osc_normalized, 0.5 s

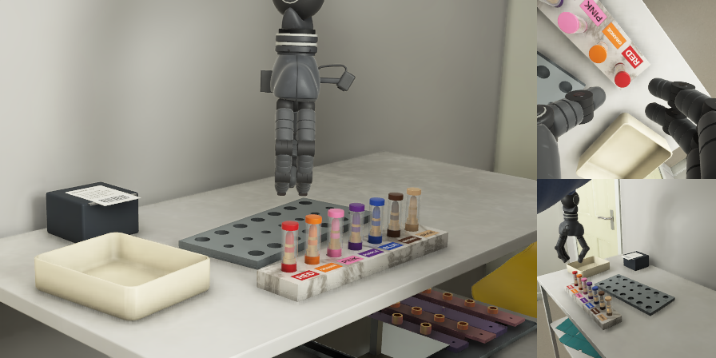R 647 151 170, -4 9 -100, -50 86 9, 45, tips 0 -35 177, 15 33 178, -15 33 178. Camera 67 1276 472, 47 -85 -24, -87 -49 2

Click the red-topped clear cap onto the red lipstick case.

[0.002, 0.000, 0.220, 0.000, 0.000, 0.000, 0.37, 0.000, 0.000, 0.000, 0.000, 0.000, 0.000, 0.000, 0.000, 0.000]
